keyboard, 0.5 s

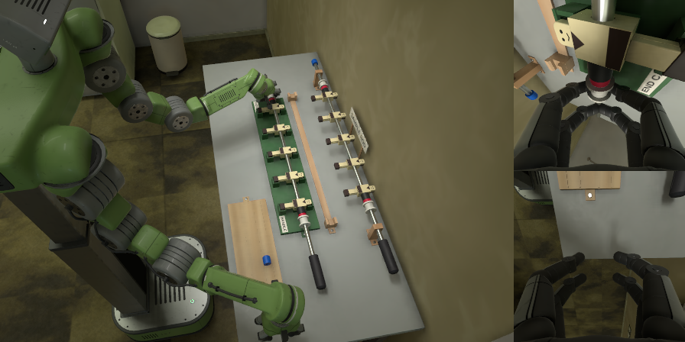R 47 1093 242, 0 100 2, 98 0 17, 41, tips 19 -29 146, 18 29 147, -18 29 146, -18 -29 146. L 40 1175 1213, 26 78 57, -90 41 -16, 21, tips 17 19 146, 18 -19 147, -18 -6 142, -18 5 142. Base. Camera 1231, -1 82 57, 100 1 0

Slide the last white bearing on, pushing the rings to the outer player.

R> s1 L> r1 z15 thumb 1 11 1 index 0 -11 1 middle 0 -18 4 ring 0 17 4
